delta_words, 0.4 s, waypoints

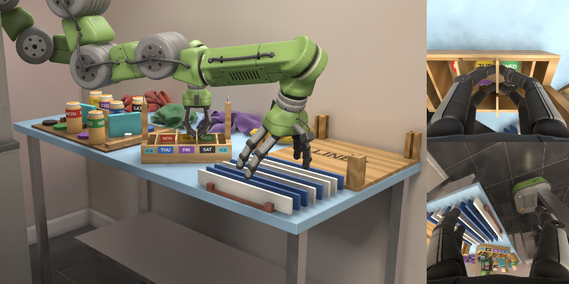R 132 375 1151, -16 94 31, -89 0 -46, 126, tips 18 -74 147, 18 74 147, -18 74 147, -18 -74 147. L -54 462 1734, -1 100 2, 100 1 1, 0, tips 18 6 147, 18 -9 146, -18 -8 146, -18 7 146. Base. Camera 532, 0 27 96, 100 0 0

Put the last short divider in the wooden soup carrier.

R right 0m500500500 L down 1 open 6t500503500i500497500m500497500r500504500
